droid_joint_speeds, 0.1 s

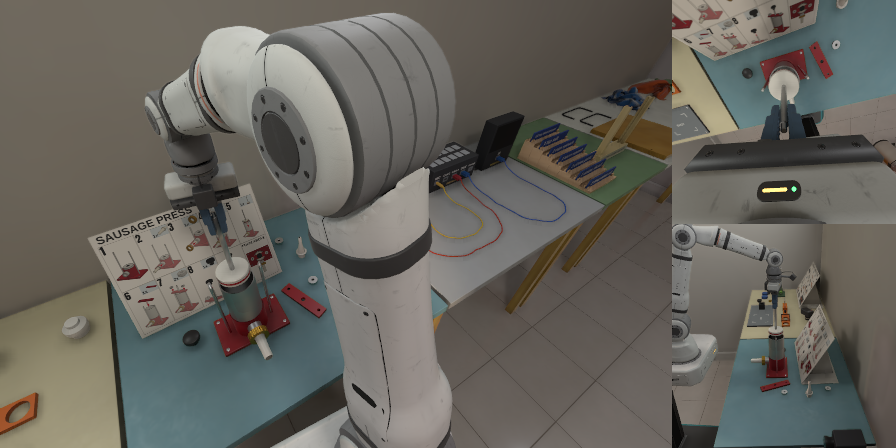R joints -16 9 104 0 68 20, 498 125 364, -1 0 -100, -8 -100 0, 11. Torso joints 537. Base. Camera -1 114 775, 66 -32 -67, -44 -90 0

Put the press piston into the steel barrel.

[-0.01, 0.06, 0.02, -0.04, -0.04, -0.01, 1.00, -0.001, 0.000, 0.000, 0.00]
